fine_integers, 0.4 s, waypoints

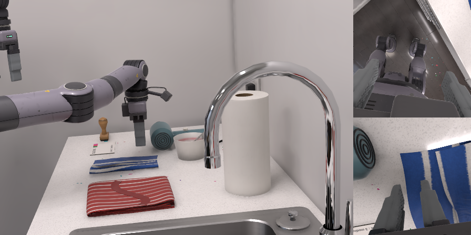R 605 -289 55, -1 0 -100, -73 -68 1, 26. L 338 -53 281, 0 0 -100, 0 -100 0, 94. Camera -432 -1323 465, 74 63 -23, 64 -77 -7
60510,-28938,5491,28782,-12484,-120,2629,33765,-5349,28084,31404,23,6,9400

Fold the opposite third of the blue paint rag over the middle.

60900,-28890,1258,28796,-12465,-24,2629,33763,-5350,28080,31403,24,-1,9400
